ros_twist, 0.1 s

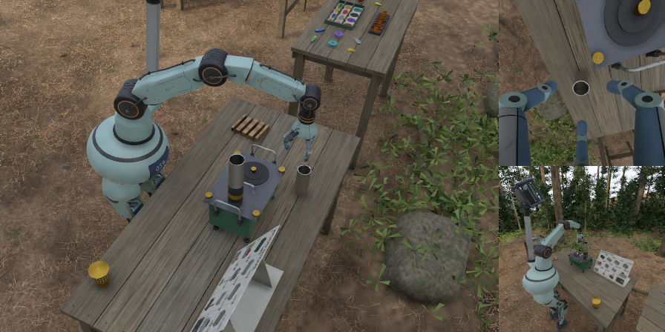R 612 172 287, -1 -1 -100, -67 74 0, 85, tips 0 -50 147, 44 25 147, -44 26 146. Base. Camera 953 -1168 1575, -27 65 -71, 90 42 5

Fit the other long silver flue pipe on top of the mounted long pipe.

twist: {linear: {x: 0.058, y: 0.108, z: -0.217}, angular: {x: 0.00, y: 0.00, z: -0.11}}
gripper: {position: 0.085}
thumb: {thumb_x: 0.000, thumb_y: 0.000, thumb_z: 0.000}
index: {index_x: 0.000, index_y: 0.000, index_z: 0.000}
middle: {middle_x: 0.000, middle_y: 0.000, middle_z: 0.000}
cmd_vel: {linear: {x: 0.000, y: 0.000}, angular: {z: 0.00}}
